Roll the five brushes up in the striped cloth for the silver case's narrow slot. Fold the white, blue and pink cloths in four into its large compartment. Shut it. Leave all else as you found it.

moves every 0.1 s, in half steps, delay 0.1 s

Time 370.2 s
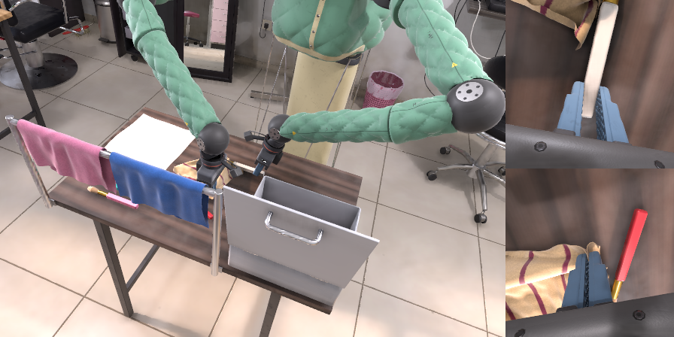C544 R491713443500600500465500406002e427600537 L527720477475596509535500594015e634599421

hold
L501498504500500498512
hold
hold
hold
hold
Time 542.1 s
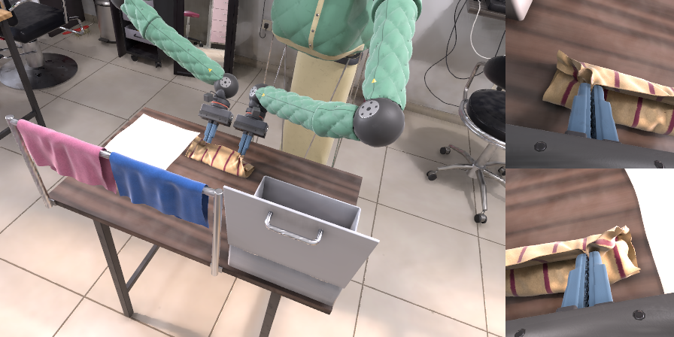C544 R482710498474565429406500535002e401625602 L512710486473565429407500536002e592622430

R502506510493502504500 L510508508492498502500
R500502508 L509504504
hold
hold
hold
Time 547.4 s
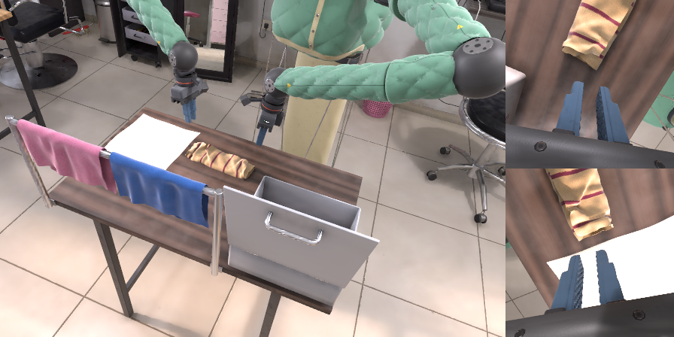C544 R468690503510599487451494413016e394575598 L526690481485599497520506598016e626577419

R499500494505484495500 L497500497506516500500
R501498496503486497500 L499500496506512500500
R499500496503490497500 L500500498504510501500
R500500498503492497500 L501500498502508501500
hold
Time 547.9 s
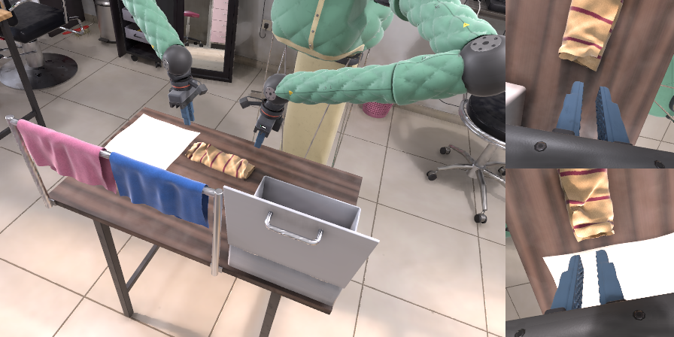C544 R467691501516598493463499407016e395575595 L525690479484599505533501594016e629575419

hold
L500498502
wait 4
R501498504
hold
hold
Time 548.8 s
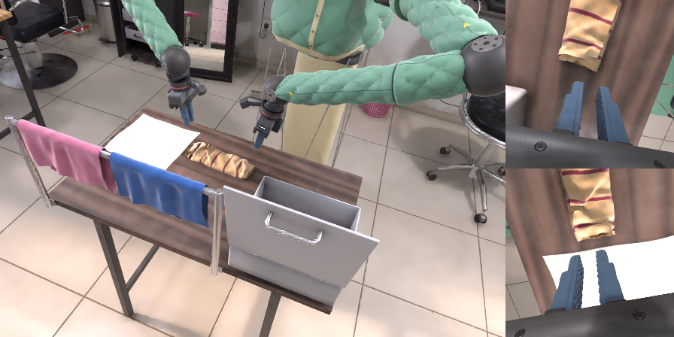C544 R467691501517598494465500406016e395575595 L525691479483598506535500594016e629575419

hold
R509506496501502504540 L495508497499502496540
R515520488502502508540 L488522495498504492540
R522534482505504511540 L483536490495504487540
R526542479506504515540e524516415 L481544488494504485540e446544499
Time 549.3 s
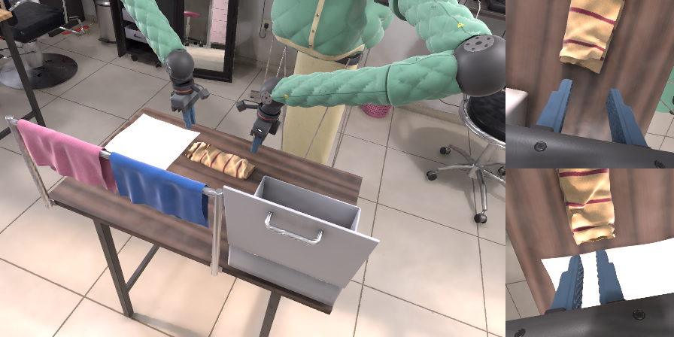C544 R469693500514599495464500407016e396576591 L524693478486599505536500593040e625576419

R522548482506504517540e526520415 L483550490494506483535e445556504
R517552487506504517540e528526425 L492554494494506485500e443542504
R509552496505504511540e522534447 L497552497494504491500
R504552501501502506540e516540465 L500554502497500495500
R501552504e511542479 L501550504
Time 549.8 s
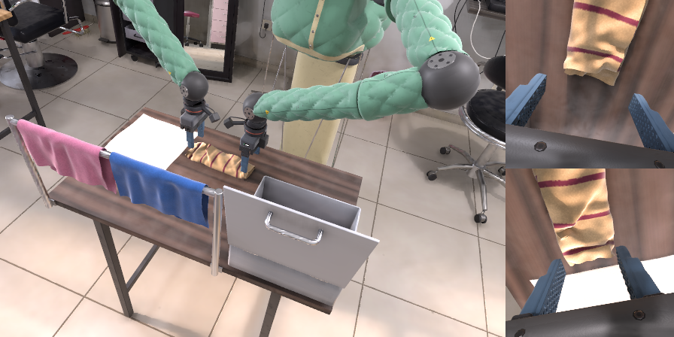C544 R473708496501600500460501408069e402581574 L521708475500600500540500592093e612585419

R501548504 L500546502
R501544504e505552497 L502542501
R500536500e501562510 L500534500
R500526502e502550508 L500524502
R500518502e504530499 L500516502
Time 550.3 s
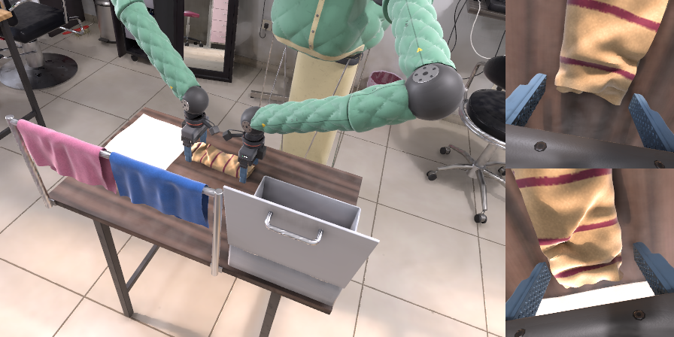C544 R473720496501600500460501408092e403592573 L520720475501600500540499592093e609593420

Re505516495 L500506502
hold
hold
hold
R502498501500500500474 L500498502500500500469
hold
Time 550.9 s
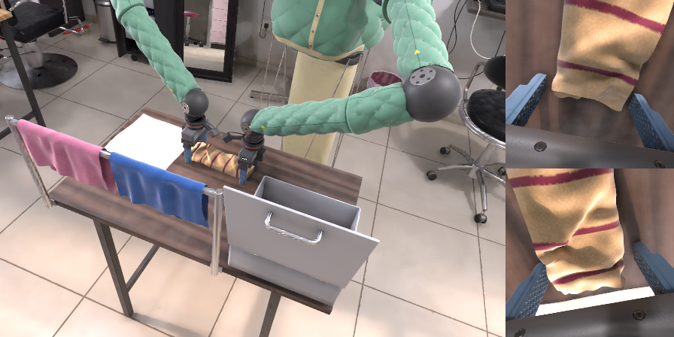C544 R473722496501600500460500408092e403596574 L520722475500600500540500592093e608594420

R500498502
hold
L502498501
hold
R502498501500500500497
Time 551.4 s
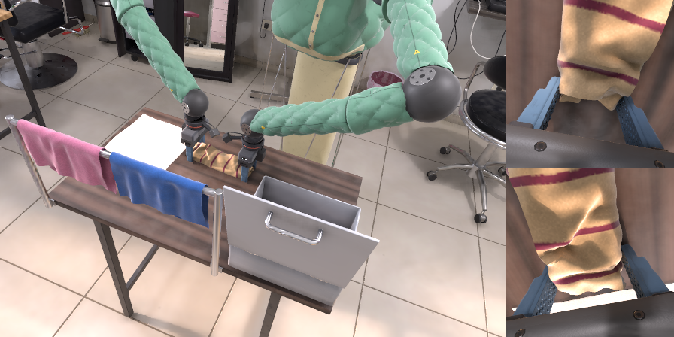C544 R473722496501600500460500408066e403596574 L520722475500600500540500592062e608595420

hold
hold
R500496502
hold
hold
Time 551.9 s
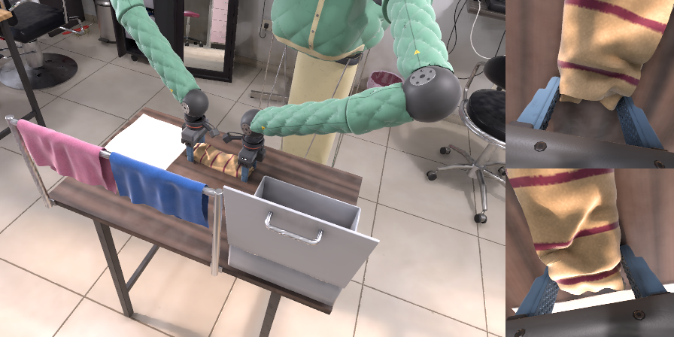C544 R473722496501600500460500408064e403596574 L520722475500600500540500592062e608595420

hold
hold
hold
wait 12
R500498502500500500497 L499498502500500500497
R500498502500500500508 L499498504500500500508
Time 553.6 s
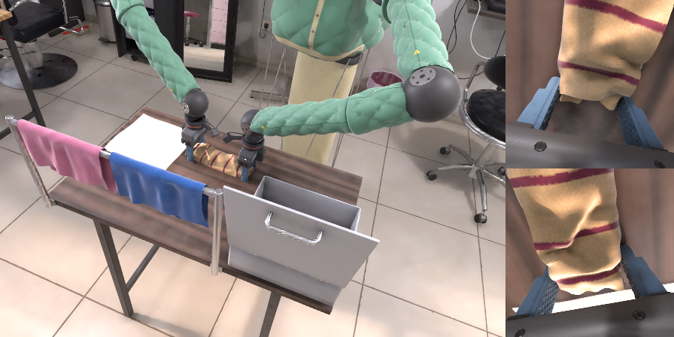C544 R473722496501600500460500408064e403596574 L520722475500600500540500592062e608595420

L501496504498500500497
R502498501500500502497 L500496502
L500498502500500500497
hold
R500498502500500500508 L502498501500500500497
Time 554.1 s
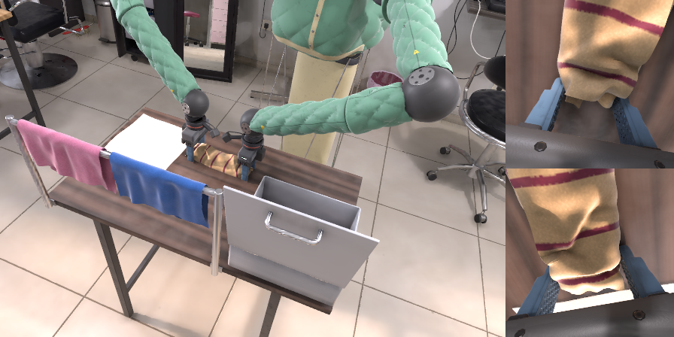C544 R473722496500600500460500408062e403596573 L520722476500600500540500592053e608595420

R500498502500500500497
L500498502500500500497
hold
R502496501498500500497 L500496502500500500497
hold
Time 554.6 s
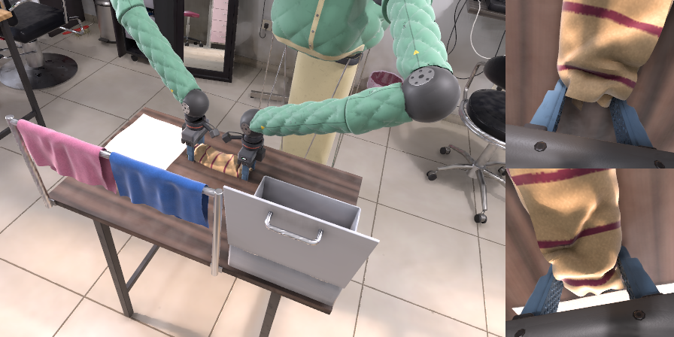C544 R473722496500600501460501408056e403596573 L520722476500600500540500592047e608595420

R500498502500500500497 L502498501500500500497
hold
R500498502500500500497 L500498502500500500497
hold
R502498501500500500497 L500498502500500500497
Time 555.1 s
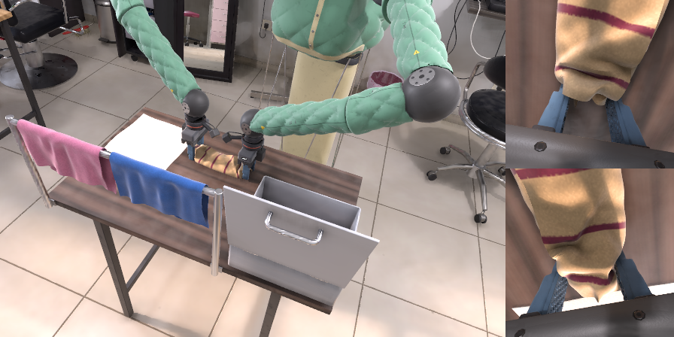C544 R473722496500600500460500408048e403596574 L520722476500600500540500592038e608595420

hold
R500498502500500500497
hold
R500498502500500500497
hold
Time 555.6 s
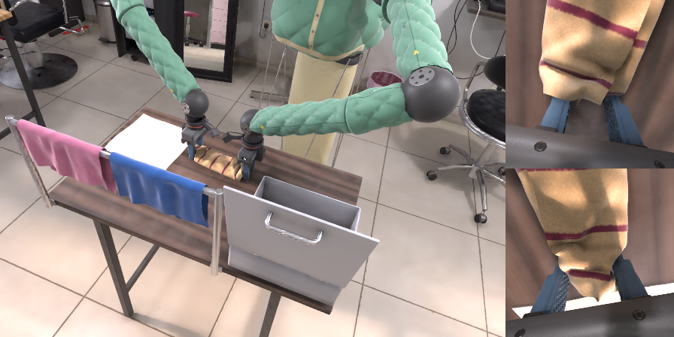C544 R473722496500600500460500408043e403596574 L520722476500600500540499592035e608595420

R502496501500500500490
R502496501500500500490 L499496502
R504498501500500500509 L497496503
hold
hold
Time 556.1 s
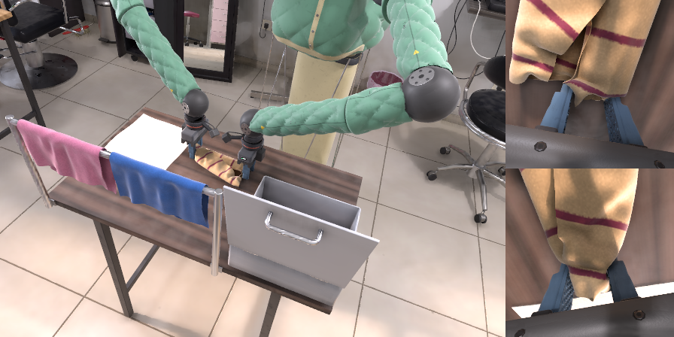C544 R473722496500600500460500408032e403596574 L520722475501600500540499592035e608595420

R500498502500500500500 L500498502
hold
hold
R502496501
hold
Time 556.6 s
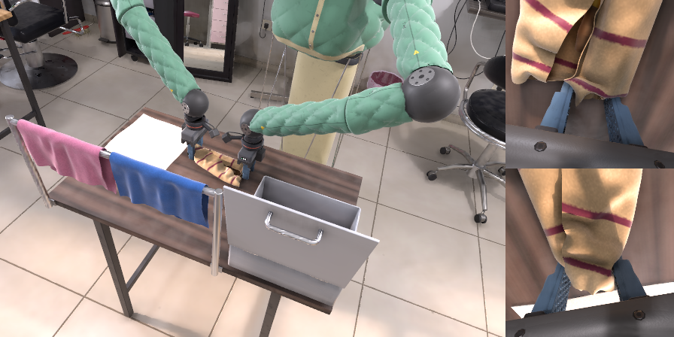C544 R473722496500600501460500408042e403596573 L520722475501600500540499592035e608595420

hold
hold
hold
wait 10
L500496502500500500525
hold
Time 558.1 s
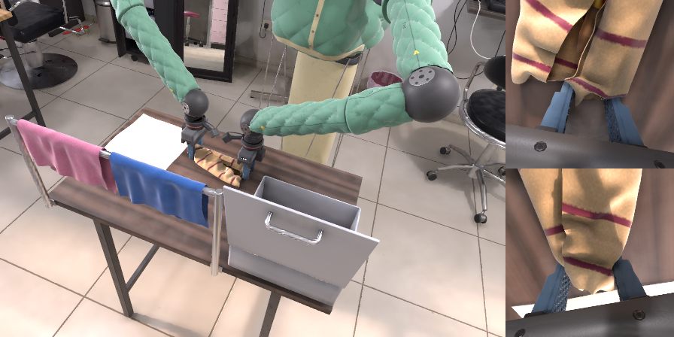C544 R473722496500600501460500408042e403595573 L520722475501600500540499592035e608595420

hold
hold
hold
hold
hold
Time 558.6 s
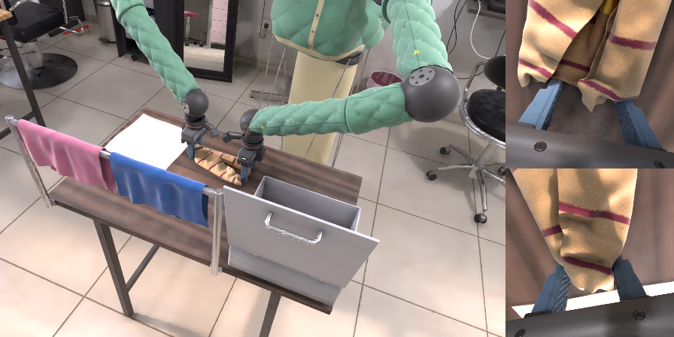C544 R473722496500600501460500408042e403595573 L520722475501600500540499592060e608595420

hold
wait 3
L506482500500500500540
L510462498
L510444498499500502500
L508434500e517464496
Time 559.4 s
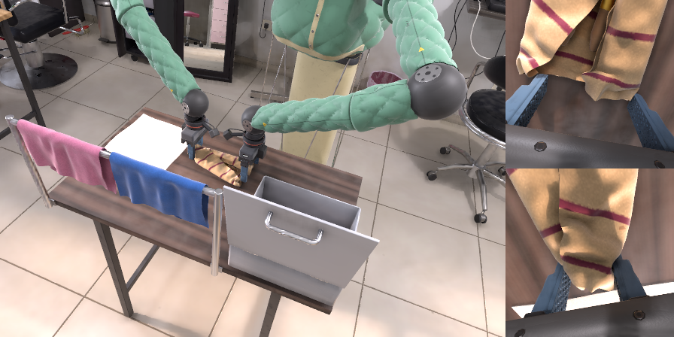C544 R473722496500600501460500408042e403595573 L521717475500600500540500592099e610592420

L502432501501498504500e519460495
L492430502504494507500
L484434504504494507500
L483436504504496507500
L483450504501496506500
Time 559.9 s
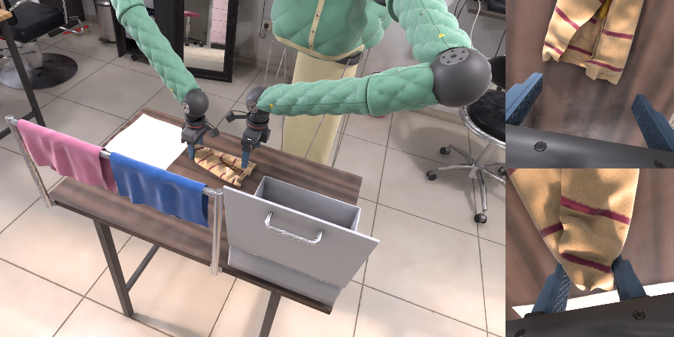C544 R473721496500600501460500408042e403595574 L520701475495600502537500593100e617583419

L485462506501496506500
L493480504
Le492496500
hold
hold
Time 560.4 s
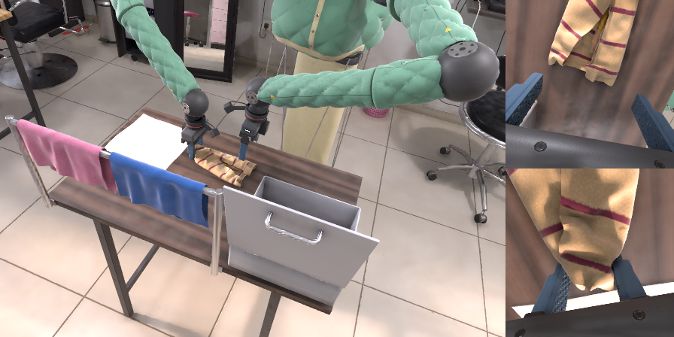C544 R473722496500600501460500408042e403596574 L517693475492600503535500594100e619579419

hold
hold
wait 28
R500498502500500500540
R500498502500500500540
R500498502500500500539
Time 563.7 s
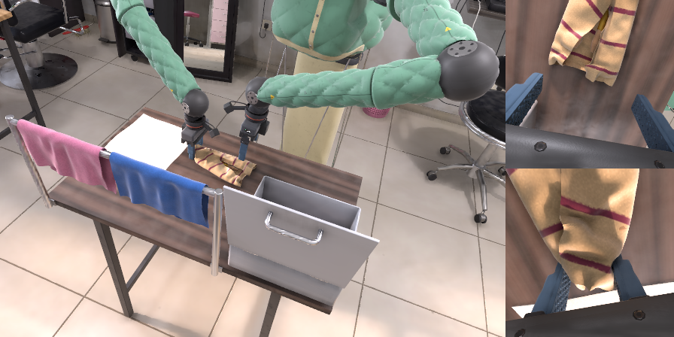C544 R473722496500600501460500408046e403596574 L517693475492600503535500594100e618579419

hold
hold
hold
R502480501
R502460501
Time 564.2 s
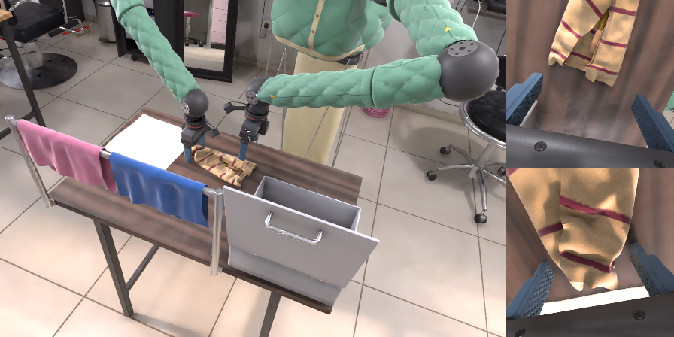C544 R473721496500600501460501408085e403596574 L517693475492600503535500594100e618579419

R500444502498502500500
R500436502498502499500e492464510
R502430500496500493500e490468519
R505430497495498487500e487476530
R504434493494498483500e485480537
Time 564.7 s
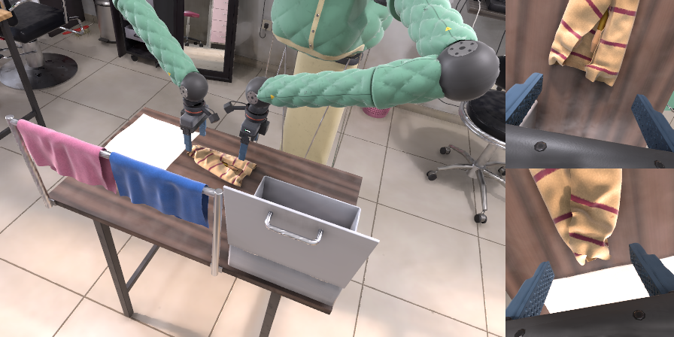C544 R473707496502600499460500408085e400587578 L517693475492600503535500594100e618579419

R503436489493498481500
R504448491494498485500
R502464493495498489500 L500498502
R501480498
R502492500
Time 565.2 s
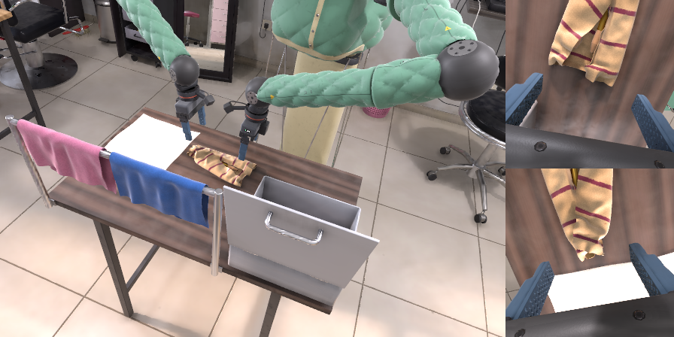C544 R474694493515599494461500408085e397583587 L517693475492600503535500594100e618579419

hold
hold
L500498500500496500460
L498498500500490498460
L496498499500486498460
L493498498500484498460
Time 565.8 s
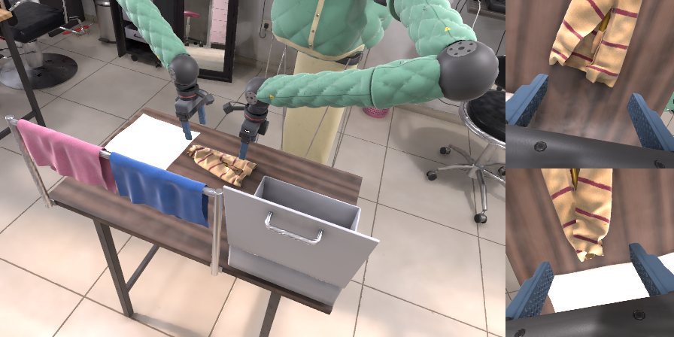C544 R474693493516598493461500408085e397583587 L517693475492600503533500594089e618579419

L491498496502480500470
L491500496502476500500
L490500494500472498500
L490502494499470496500
L490502494500470498500e482512503
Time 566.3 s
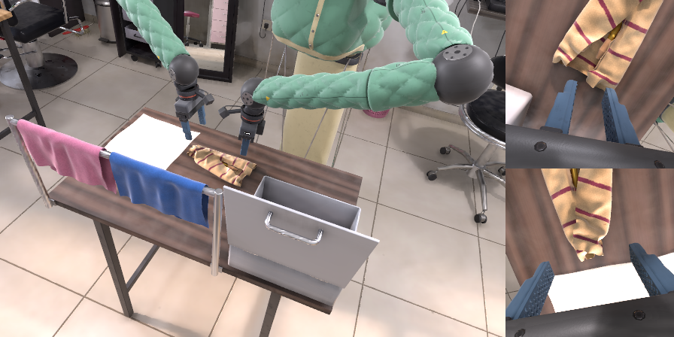C544 R474693493516598493461500408085e397583587 L514694474493600502513499599030e617581419

L490504494501470498500e482514503
L490504494501468498500e482514503
L493508496500468498500
L492502494500470498500
L493508498500470498500
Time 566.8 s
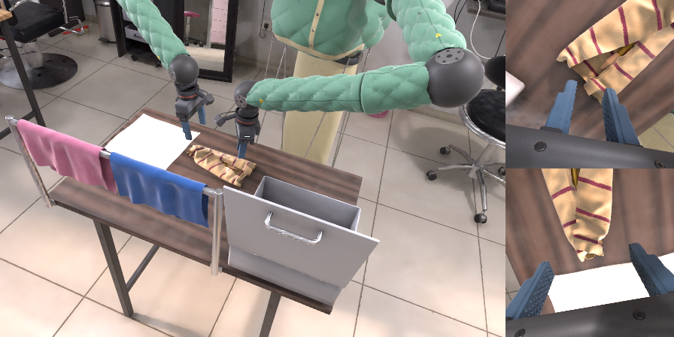C544 R474693493516598493461500408085e397582587 L511695472495600500484499599030e614584419

L491508498500470498500
L493510498500470498500
L493510496501470498500e484516502
L493510496501470498500e484516502
L495510497500470498500e486516502
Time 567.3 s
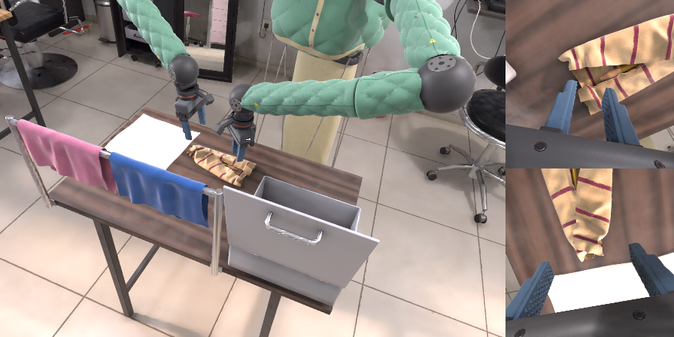C544 R474693493516598493461500408085e397582587 L509698470498600500457499590030e611588419

L495510497500472498500
L496512499500474498500
L498512499500476498500
L498518499500478500500
L496522499500478500500
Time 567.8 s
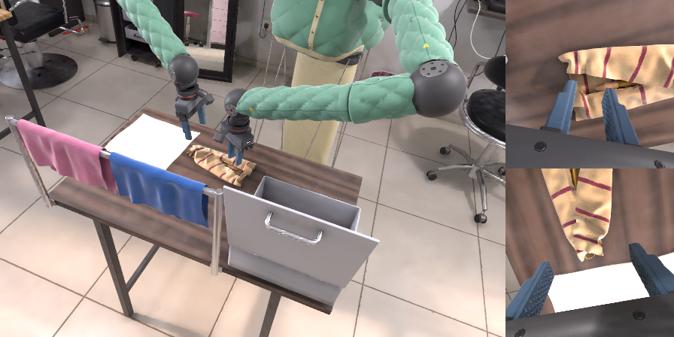C544 R474693493516598493461500408085e397583588 L507702469500600500436500577030e609592420

L496526499500480500500
L498530500500484500500
L500532500500486500500e487524505
L500530500500490500500
L502528501500494500500
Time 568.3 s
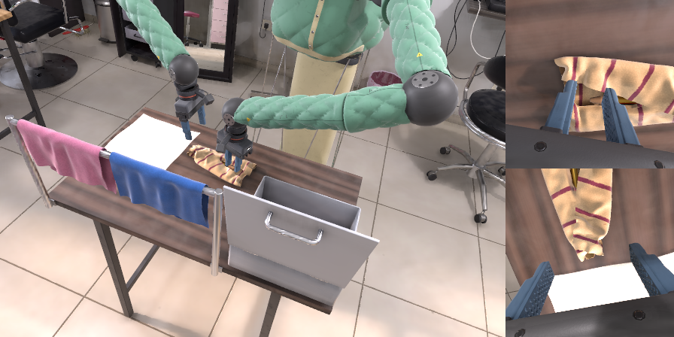C544 R474693493516598494461500408085e397583587 L506710469501600500424500565030e608598421

L503526503
L502520500
L502518500
L502510501
hold
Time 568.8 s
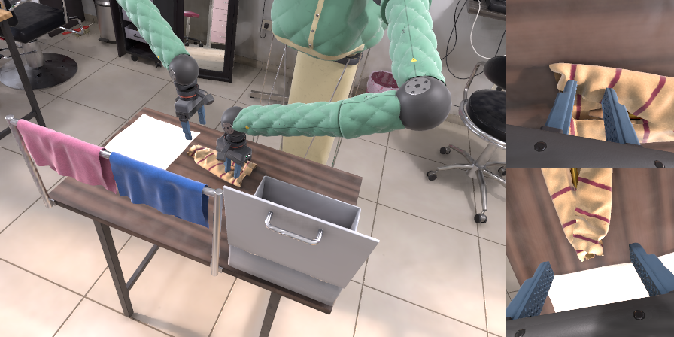C544 R474693493516598493461500408085e397583587 L506716469501600500422500562030e607602422

hold
hold
hold
hold
hold
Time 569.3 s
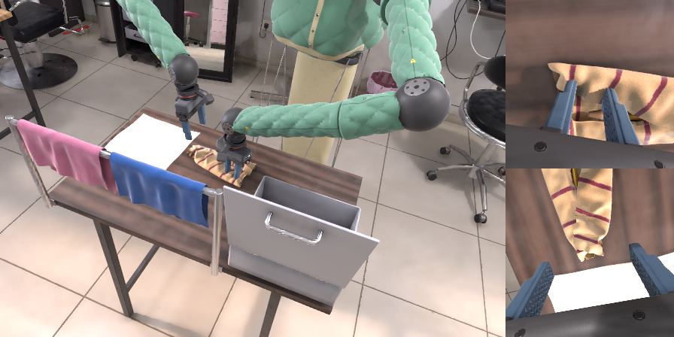C544 R474693493516598493461500408085e397583587 L506717469501600500422500563030e607602422

hold
L502500501
hold
L500500502
hold
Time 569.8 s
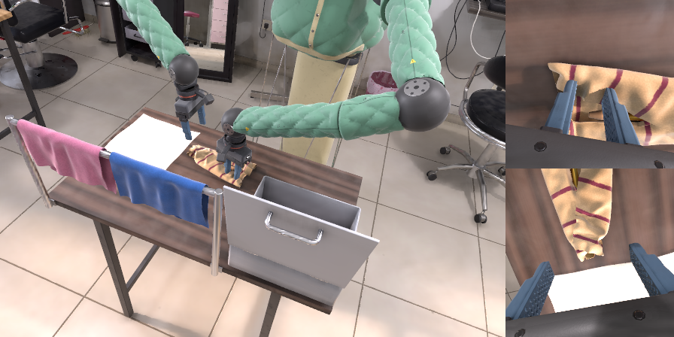C544 R474693493516598493461500408085e397583587 L506717469501600500422500563030e607602422

hold
hold
hold
hold
L502498500498500500497
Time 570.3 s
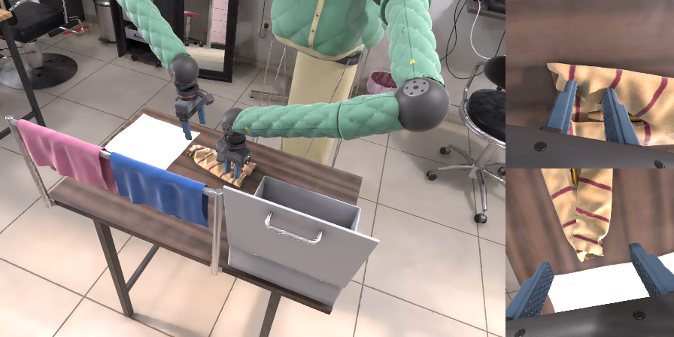C544 R474693493516598493461500408085e397583587 L506718469501600500422500563030e607603422

hold
L502498501500500500497
hold
L502498501500500500497
hold
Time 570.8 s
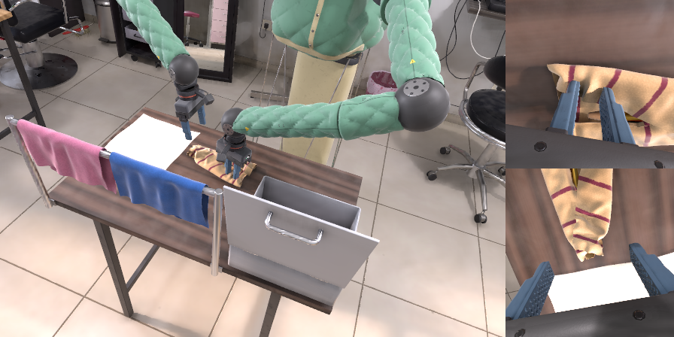C544 R474693493516598493461500408085e397583587 L506718469501600500422500563021e607603422

L502498501500500500497
hold
L502498501500500500497
hold
L500498502500500500497
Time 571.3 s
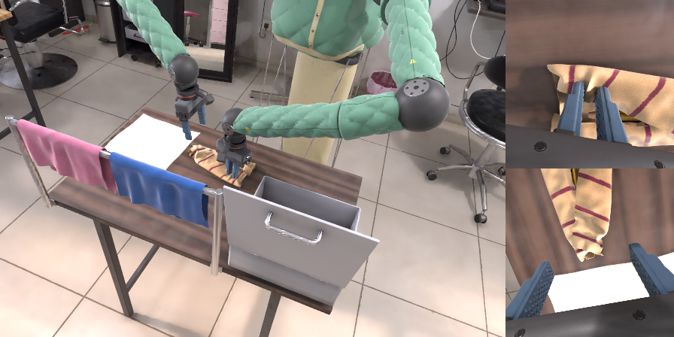C544 R474693493516598493461500408085e397583587 L506718469501600500422500563015e607603422

hold
L502498500500500500497
hold
L502498501500500500497
hold
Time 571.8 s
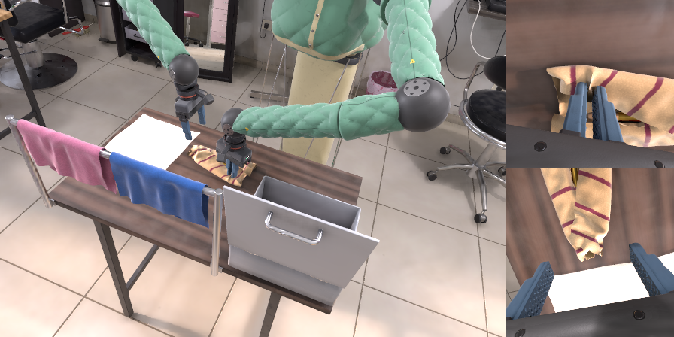C544 R474693493516598493461500408085e397583587 L506718469501600500422500563005e607603422

hold
hold
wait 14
L502486501
L505474503e500490498
L508462506499496502500e503484497
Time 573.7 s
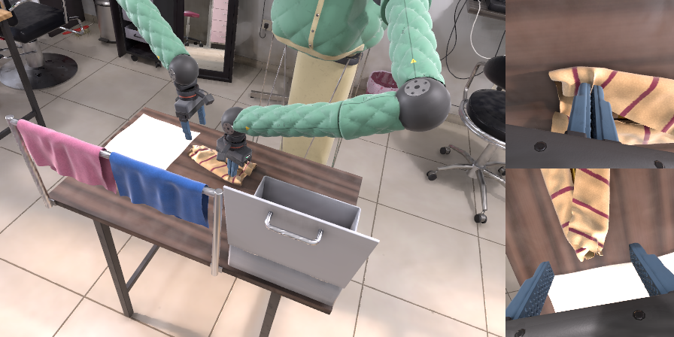C544 R474693493516598493461500408085e397583587 L506716469501600500422500563002e607602422

L511458510500490500500e507484496
L512460514500488500500e505484497
L511460518500486500500
L511466520500486500500
L513474519500486500500
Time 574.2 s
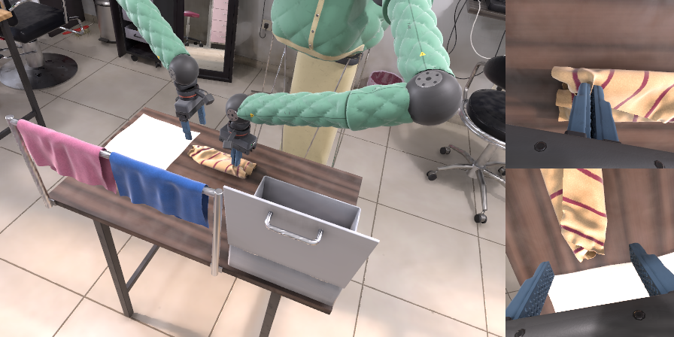C544 R474693493516598493461500408085e397583587 L508707472500600500417500556002e610597420

L510482516500488500500
L507486511500492500500
hold
L503496503
hold
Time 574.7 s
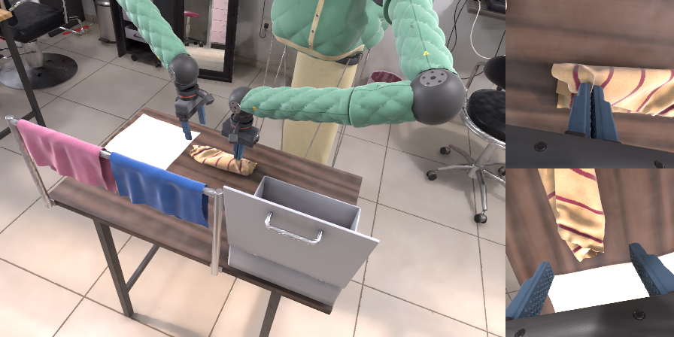C544 R474693493516598493461500408085e397583587 L510703475500600500412500548002e611596420

hold
L505498505496498501500
L506498509493496504500
L509498512487494505500
L510500514483492506500
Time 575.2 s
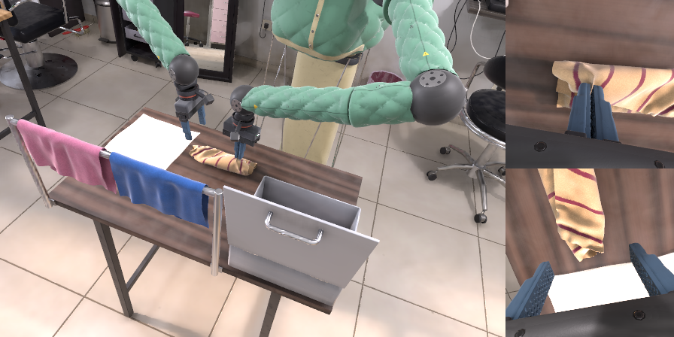C544 R474693493516598493461500408085e397583587 L511703476498600496412500547002e611596420

L511502520480492509500
L512504522478492510500
L510504522478492510500e474514505
L510506522478492510500
L509508520478492512500
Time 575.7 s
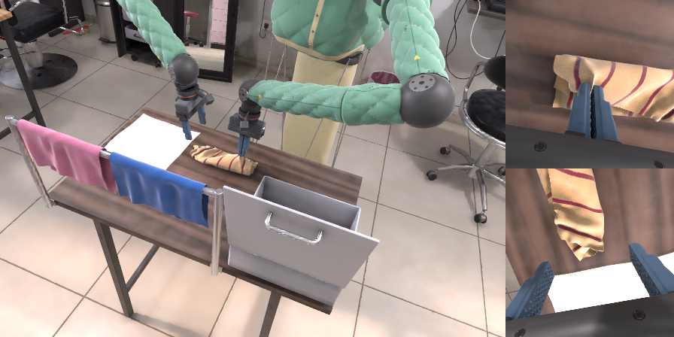C544 R474693493516598493461500408085e397583587 L513704481491597477408501540002e608599421

L510508522478492512500
L510510522476496510500
L509512520476498510500e462526512
L509514518476500510500
L507514519476500510500
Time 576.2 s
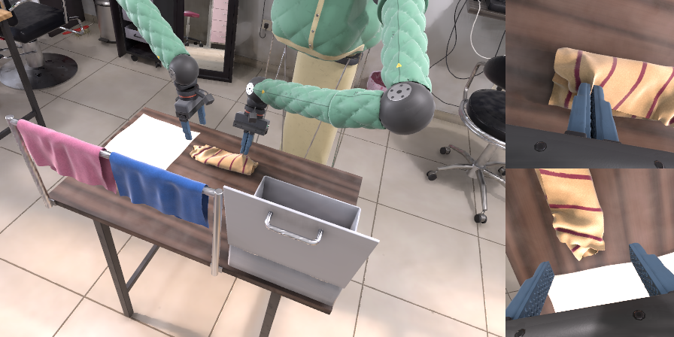C544 R474693493516598493461500408085e397583587 L515708486484589457406500535002e601607423

L509514518477500508500
L508514516479500507500
L507512513481500507500e469524514
L507512511485500506500e472520513
L504508509489500505500e480514509
